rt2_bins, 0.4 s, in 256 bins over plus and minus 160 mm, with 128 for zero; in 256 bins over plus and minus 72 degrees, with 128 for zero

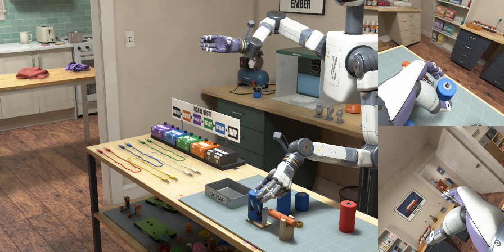R 600 -116 568, 50 87 7, 85 -50 14, 96, tips 15 -12 123, 21 106 124, 4 106 125, -13 107 122, -28 104 102. L 523 450 117, 72 -8 -68, -11 -99 0, 64, tips 15 -8 124, 24 -87 125, 6 -87 125, -10 -40 66, -22 -39 60. Base. Camera 884 2024 827, -7 -96 -28, -100 8 -1

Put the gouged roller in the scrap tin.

0 128 128 128 128 128 128 0 128 128 128 128 128 128 128 128 128 128 128 128 128 128 128 136 128 121 128 128 129 101 128 130 128 128 129 128 128 129 128 128 128 129 128 128 128 128 128 128
